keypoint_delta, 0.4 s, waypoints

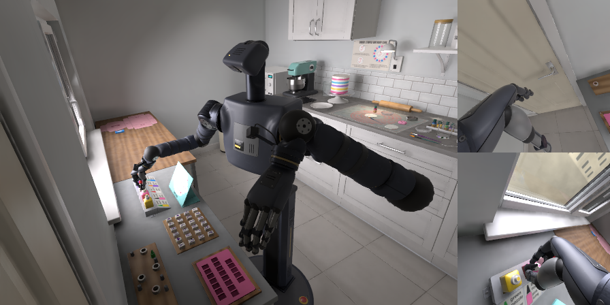R -508 705 1124, 0 100 -1, -93 0 38, 5, tips 15 32 124, 16 59 125, 7 45 63, -10 43 56, -22 42 51. L 44 386 425, 0 100 0, 67 0 74, 96, tips 15 12 123, 21 -106 124, 4 -106 125, -13 -107 122, -28 -104 102. Base. Camera 860, -3 44 90, 100 7 0

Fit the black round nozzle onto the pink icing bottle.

R483505556494501499508501504t501511497i501490496m500500500r500500500l500500500 L500500500 B500500500
